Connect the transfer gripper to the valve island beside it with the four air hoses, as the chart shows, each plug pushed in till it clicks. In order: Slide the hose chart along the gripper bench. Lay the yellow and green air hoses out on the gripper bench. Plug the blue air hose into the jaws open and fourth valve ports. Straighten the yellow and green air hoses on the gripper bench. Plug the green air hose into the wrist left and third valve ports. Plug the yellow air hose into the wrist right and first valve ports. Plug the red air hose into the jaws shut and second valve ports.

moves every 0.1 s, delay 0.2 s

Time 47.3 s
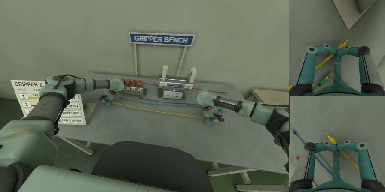C547 R614646335556582490419557514002t500492630i509503633m492502633e620572288 L422647374443582507419443511002t500508629i509497633m491498633e410567325

R498499449500498500500 L494498433499500500500
R497499449 L494497433
R497499449 L494498434
R497499449499499500500 L494498433
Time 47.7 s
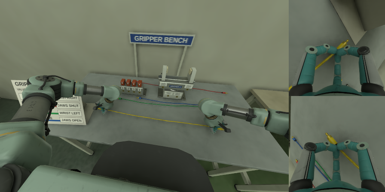C547 R613646321557582491419557513002t500492630i509503633m492502633e627570281 L420647355443582508419443511002t500508629i509497633m491498633e399564321

R498499450499499500500 L494498434
R498501453 L495500438
R498505457500499500500 L495503445
R498510464 L496509456
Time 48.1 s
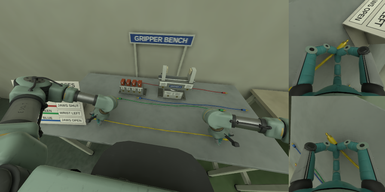C547 R613646305557582492419557512002t500492630i509503633m492502633e632569273 L419646334443582508419443511002t500508629i509497633m491497633e393562317

R499515472 L497515467
R499516480 L498516478500500500500
R500514486 L499515485
R499509491 L499509491
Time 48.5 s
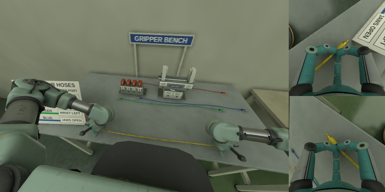C547 R612649293557582493419557511002t500492630i509503633m492502633e635570268 L418649319443582508419443511002t500508629i509497633m491497633e391564315

hold
R499501497 L499501497
hold
hold
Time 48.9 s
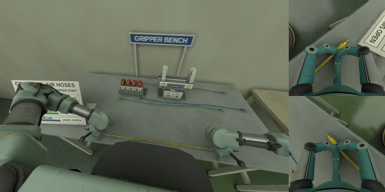C547 R612653289557582492419557511002t500492630i509503633m492502633e635573266 L417653315443582508419443511002t500508629i509497633m491497633e391567315

hold
hold
Ri486494490 Lt500497499i485506490m515506490
Rt500503498i489496491m511496492 Lt500499499i488504491m512504491
Rt500496500i497501495m502501496 Lt500505502i497499496m503499496
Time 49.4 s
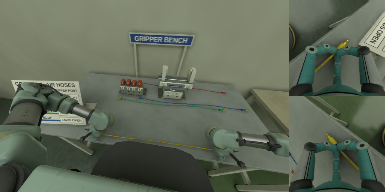C547 R612653289557582492419557511002t500492630i509503633m492502633e635573266 L417653315443582508419443511002t500508629i509497633m491497633e391568315

Rt500488503i507506499m493507500 Lt500512503i506493498m494493498
Rt500487504i509507500m490508501 Lt500513504i509492499m491492499
Rt500488503i510507501m488509502 Lt500512504i510492501m490491501
Rt500495501i506504501m493504501 Lt500505501i507496501m494496501
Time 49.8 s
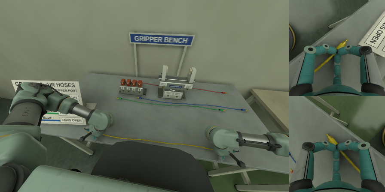C547 R612653289557582492419557511010t500486631i511506631m490505631e635573266 L417653315443582508419443511010t500515631i511494631m489495631e391568315

Rt500499499i502502500m497502500 Lt500501500i503498501
hold
R499496499 L501496499
R499491499 L501490499
R497479500 L504479499
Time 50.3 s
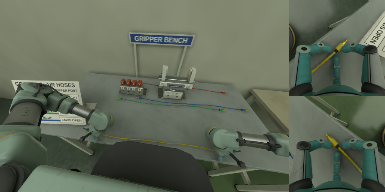C547 R612653289557582492419557511028t500478633i519511633m481511633e635573266 L417653315443582508419443511028t500522633i519489633m481489633e391568315

R494465501 L506465499
R493455507 L511456504500501500500
R495452515 L516452511500502500500
R501457528 L522457523500504500500e517467514
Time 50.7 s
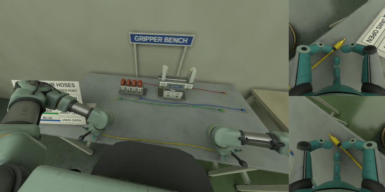C547 R611648289557582493419557511028t500479632i519511633m481511633e635570266 L418648315443582508419443511028t500522633i519489633m481489633e392564316

R508465541 L527465536500506500500e521475515
R514473551 L530473546500507501500e524482516
R517477557 L531477552500508500500e526486515
R518479559 L532479555500509500500e525491514
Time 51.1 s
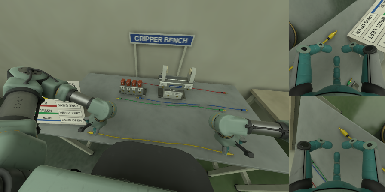C547 R611635297557582493419557511028t500479632i519511633m481511633e635561270 L424634321444582510419443514028t500522633i519489633m481489633e396553320

R519479560 L532480555500509500500
R519482560 L532483555500510500500
R519486560 L532487555500509500500
R519495560 L532495554500510500500
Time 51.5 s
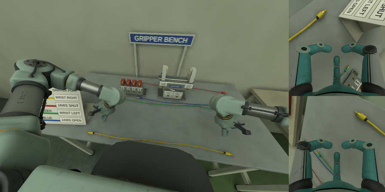C547 R616627315557582492419557511028t500479632i519511633m481511633e633558275 L434627338445582515421443522028t500522633i519489633m481489633e404548324

R518504559500499500500 L532504554501509500500
R518512559 L532512554501510500500
R518517559 L532517554501509499500
R518519558 L530519553501509499500
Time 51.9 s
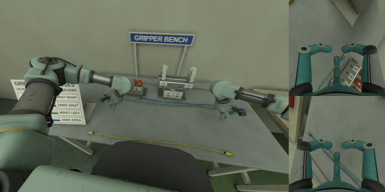C547 R622625335556582492419557511028t500479632i519511633m481511633e627559283 L445624356446582520424443530028t500522633i519489633m481489633e413549329

R517520555 L529520551501509499500
R514517547 L525517544501508500500
R511513535 L519513533501507500500
R507508522 L512508521
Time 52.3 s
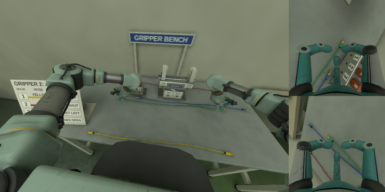C547 R628630354556582491418557511028t500479632i519511633m481511633e616566293 L455630374449582525427443537028t500522633i519489633m481489633e424558332

hold
hold
hold
hold
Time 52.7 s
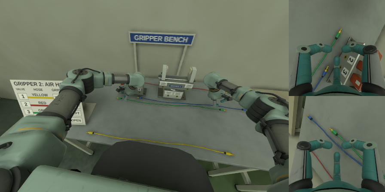C547 R631634364556582491418557510028t500479632i519511633m481511633e608570299 L460634383450582528429443541028t500522633i519489633m481489633e431564332

R504504498 L495505502
R510511498 L490512505
R519520497501500499500 L483522509
R524527497 L479528513
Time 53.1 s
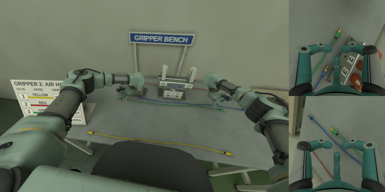C547 R632635364556582492419557511028t500479632i519511633m481511633e607570300 L460634384450582528429443541028t500522633i519489633m481489633e431564333

R527531496 L476532514
R526531496 L477532513501500499500
R520527496 L482528510
R513521496 L488522506
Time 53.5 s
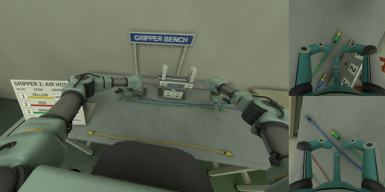C547 R639643364557582492419557511028t500479632i519511633m481511633e606575300 L454643388450582528429443541028t500522633i519489633m481489633e430570331

R506515497 L494516503501501500500
R503510497 L497511500
hold
Rm499500501 L499502499
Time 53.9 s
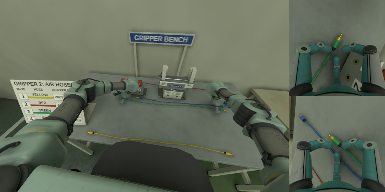C547 R645651363557582492419558511028t500479632i519511633m481511633e602579301 L450651390451582529429443541028t500522633i519489633m481489633e429576330

hold
Rt500505500i497498500m502500501 L500501499t500495500i497502500m503502500
Ri496497500m503499501 Lt500494500i496502500m504502500
R500502495i496497500 Lm504502500
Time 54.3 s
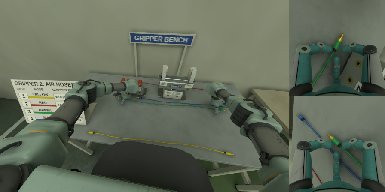C547 R645652365557582494419557511026t500479632i519511633m482509631e601580302 L450653391451582529429443541027t500522633i519489632m481489632e430577330

Rt500504500i496497500m503499501 Lt500496500i495502500m504502500
Ri496497500m503500501 Lt500496500i496501500m504502500
Rt500504500i495498500m504500501 Li496501500m504502500
Rt500504500i495498500m504500501 Lt500501500i500499500m504502500
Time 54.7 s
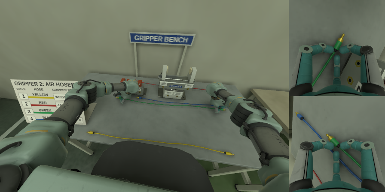C547 R644653365557582494419557511017t500484632i515508633m485507631e601580302 L450653391451582529429443541017t500516633i515492632m485492632e430577330

Rt500499500i499500500m504500501 L500501498m504502500
Rm505500500 Lm504502500
Rm505499500 Lm504502500
Lm504502500
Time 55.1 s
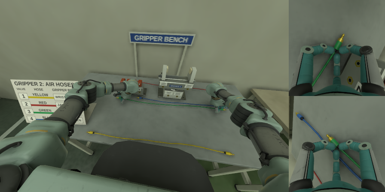C547 R645652364557582494419557511011t500487632i511507634m488505632e601580302 L450653391451582529429443541012t500515633i513492632m489494632e430577330

R500501495m504500501 Lm504502500
Ri499499499m501502500 Lm504503500
Rt500503498i495497496m505500497 Lm505503500
hold
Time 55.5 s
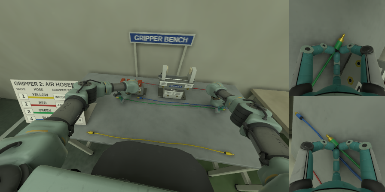C547 R645653364557582494419557511010t500485632i512507633m491503632e600580302 L450653391451582529429443541010t500516633i514493632m493496633e430577330

Ri495497497 Lt500499500i500499501m502501499
Rt500503499i494497497m505499497 Lt500495498i495501498m505503495
Rt500503499i493496496m506499496
Rt500503499m507499496 Li494502497m506503495
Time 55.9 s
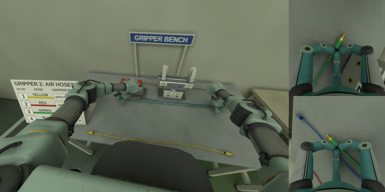C547 R645653364557582494419557511008t500486631i512506632m491503632e600580302 L450653391451582529429443541008t500516633i514493632m496498634e430577330

Rt500503499i492496494m508498495 Lt500496498
Lt500496497i493503496m507503494
Rt500503499i491495493m509498494 Lt500495497i492503496m508504494
Rt500503499i490494493m510497494 L499501498i491504495m509504493
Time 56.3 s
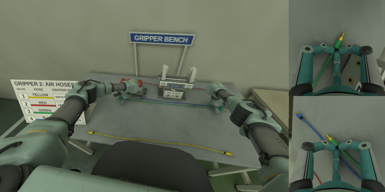C547 R645653364557582494419557511007t500488630i511506633m491502632e600580302 L450653391451582529429443541007t500514632i514493632m496499633e430577330

R501501495t500503500i489495493m511497494
Rt500503499i488495492m511497493 Lt500494497i489505494m510505492
R501500495t500504498i487494491m512497492
Rt500504498 L499500498t500493496i488505493m511505490
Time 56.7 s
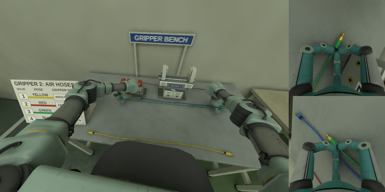C547 R644653364557582494419557511004t500490629i511505632m491501631e600580302 L450653391451582529429443541006t500513632i514493632m496499633e430577330

R501496495m513497492 L499497498t500492496i487506492m512506490
R501492495 L499493498t500492495i486506491m513506488
R501486495 L498486499m513506489
R501481495t500504498 L498481499t500494496i487506492
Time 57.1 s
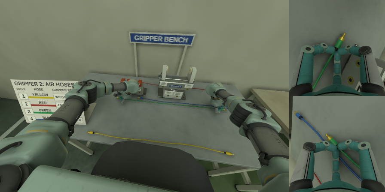C547 R644653364557582494419557511004t500491629i511504632m491501631e600580302 L450653391451582529429443541004t500511631i514494632m496499633e430577330

R500480496i487494491 L497480499
R500482496m514496491 L498483498
Rt500504498
Ri486494491 L498494499
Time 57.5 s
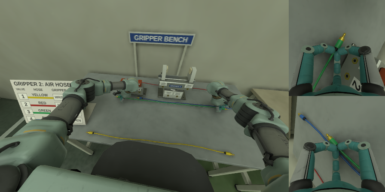C547 R644649364557582493419557511004t500492629i511504632m491501632e603578300 L450649391451582529429443541003t500511631i514494632m496499633e428574330

hold
Rt500505497
hold
hold
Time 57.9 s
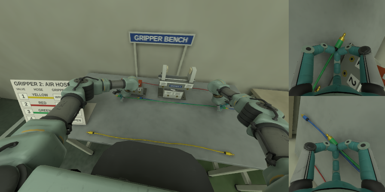C547 R644647364557582493419557511003t500492630i511504633m491501633e605577300 L450647390451582529429443541003t500511631i514494632m496499633e428573330

R497496489m515495490 L494498491500498500500
R492496480 L489498482500496500500
R486496466e534495473 L483497468500494500500
R481496454e539493468 L478497457500492500500
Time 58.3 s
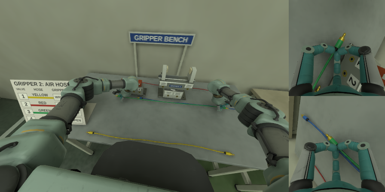C547 R644647363557582493419557511003t500492630i510504633m491501633e605577299 L449647389451582529429443541003t500511631i514494632m496499633e428573330

R477496445 L474496448500490500500
R473496440499501500500t500505497i486494490 L471497443500489500500
R472497438 L470497440500488501500
R471497437 L469498439499488501500
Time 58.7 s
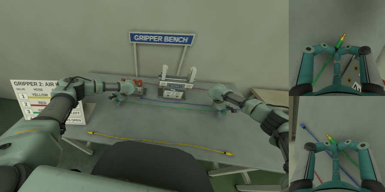C547 R638646350557582494419558511003t500492630i510504633m491501633e618575289 L443646376449582525425443534003t500511631i514494632m496499633e419571328

R471497437 L469497438499488501500
R471496437i485493489 L469497438499488500500t500493496
R472496437 L470497437499487500500
R472497437499501500500 L470497438499487500500
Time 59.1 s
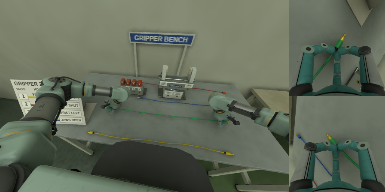C547 R629646331557582493419558511003t500492630i510504633m491501633e628573278 L434646357446582518422443525003t500511631i514494632m496499633e408568325

R474500442 L472500443499489501500i486506491
R476503448 L475504449499491501500
R481509459 L480510460500493501500
R486514469 L485515470
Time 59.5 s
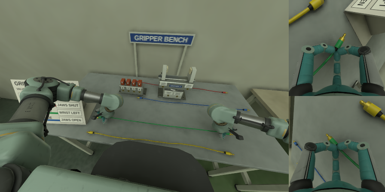C547 R620646312557582493419557511003t500492630i510504634m491501633e633571271 L426646339444582511419443515003t500510631i514494633m496499633e398565320

R491516479 L490516480t500495497i488505493m512506490
R495514486 L494514487i487506492
R497509491 L496509492t500494496i486506491m513507488
hold
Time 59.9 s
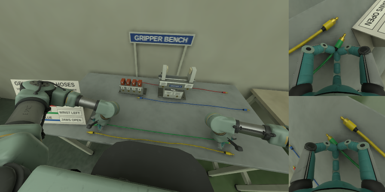C547 R616650303557582492419558511003t500492630i510504634m491501633e634573269 L421650329443582508419442511003t500510631i514494633m496499634e394567317

hold
hold
hold
Rm515495489
Rt500502498i489496492m511497492 Lt500496497i489504493m509504491
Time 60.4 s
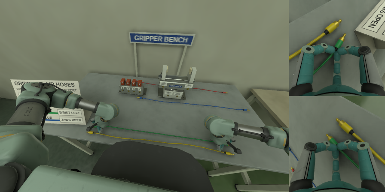C547 R615652301557582492419558511003t500492630i510504634m491501633e633574268 L421652328443582508419442511003t500510631i514494633m496499634e394569316

Rt500494500i499501496m501503496 Lt500504499i497500497m497497496
Rt500488502i507506499m492508499 Lt500510502i504496500m487492499
Rt500487503i509507500m490509500 Lt500511503i506495501m485491500
Rt500490503i509507501m490509501 Lt500510503i507495502m487491501
Rt500496501i505503501m495504501 Lt500504501i504498501m493496501
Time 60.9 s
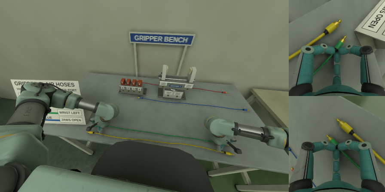C547 R616652301557582492419558511012t500485631i512507632m488505631e633574268 L420652328443582508419442511012t500516631i514492631m490495631e394569316

Ri501501500 Li501499500m498499500
L500498499
R499494499 L501494499
R498487500 L502488499t500499499
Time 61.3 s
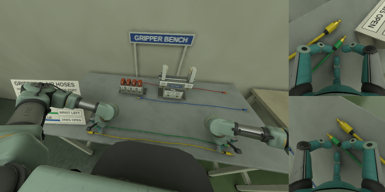C547 R616652301557582492419558511028t500478633i519511633m481511633e634574268 L420652328443582508419442511028t500522633i519489633m481489633e394569316

R495473500 L505474499
R492460502 L509460498
R490451507500501500500 L518451501500502500500
R490449513 L528449503499504500500
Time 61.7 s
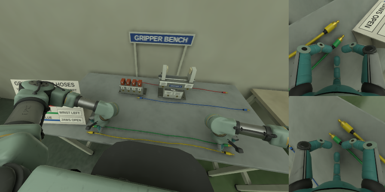C547 R615647301557582492419558511028t500478633i519511633m481511633e634572268 L421648328443582508419442511027t500521632i519489633m481489633e394566317

R491454521500502500500 L541454509499506500500
R492461528500502500500 L552460513499508500500
R494466534500503499500 L559466516500510500500
R495469536 L563469518500511500500e559477524
